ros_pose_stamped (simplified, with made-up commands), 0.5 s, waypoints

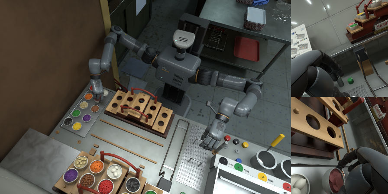R 551 -350 851, 29 -18 -94, 61 79 4, 32, tips 16 13 124, 26 79 125, 6 44 66, -13 41 59. L 551 345 980, 44 -19 -88, -89 -21 -41, 36, tips 17 -20 124, 26 -73 125, 6 -73 125, -15 -73 121. Base. Camera 980 220 1869, -49 -25 -84, -49 87 3
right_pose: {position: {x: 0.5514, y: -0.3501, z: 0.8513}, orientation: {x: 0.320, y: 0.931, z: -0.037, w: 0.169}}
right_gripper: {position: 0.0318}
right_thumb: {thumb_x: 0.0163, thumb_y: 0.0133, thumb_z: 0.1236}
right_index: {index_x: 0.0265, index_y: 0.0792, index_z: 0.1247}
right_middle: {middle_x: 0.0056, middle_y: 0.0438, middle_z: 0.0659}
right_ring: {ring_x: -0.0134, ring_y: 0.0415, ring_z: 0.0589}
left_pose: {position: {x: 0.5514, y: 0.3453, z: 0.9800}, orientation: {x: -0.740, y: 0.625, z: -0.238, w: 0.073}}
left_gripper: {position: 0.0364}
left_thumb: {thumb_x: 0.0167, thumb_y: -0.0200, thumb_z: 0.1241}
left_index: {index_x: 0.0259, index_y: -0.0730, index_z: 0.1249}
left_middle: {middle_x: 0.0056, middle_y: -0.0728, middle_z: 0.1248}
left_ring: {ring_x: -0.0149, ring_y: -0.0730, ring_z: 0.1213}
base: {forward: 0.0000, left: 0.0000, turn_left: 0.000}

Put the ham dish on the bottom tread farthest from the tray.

right_pose: {position: {x: 0.5378, y: -0.2007, z: 0.9814}, orientation: {x: 0.400, y: 0.900, z: -0.051, w: 0.166}}
right_gripper: {position: 0.0171}
right_thumb: {thumb_x: 0.0177, thumb_y: 0.0199, thumb_z: 0.1235}
right_index: {index_x: 0.0256, index_y: 0.0731, index_z: 0.1241}
right_middle: {middle_x: 0.0056, middle_y: 0.0438, middle_z: 0.0656}
right_ring: {ring_x: -0.0133, ring_y: 0.0416, ring_z: 0.0587}
left_pose: {position: {x: 0.5513, y: 0.3456, z: 0.9799}, orientation: {x: -0.740, y: 0.625, z: -0.238, w: 0.073}}
left_gripper: {position: 0.0363}
left_thumb: {thumb_x: 0.0168, thumb_y: -0.0201, thumb_z: 0.1241}
left_index: {index_x: 0.0256, index_y: -0.0735, index_z: 0.1249}
left_middle: {middle_x: 0.0056, middle_y: -0.0729, middle_z: 0.1248}
left_ring: {ring_x: -0.0151, ring_y: -0.0728, ring_z: 0.1214}
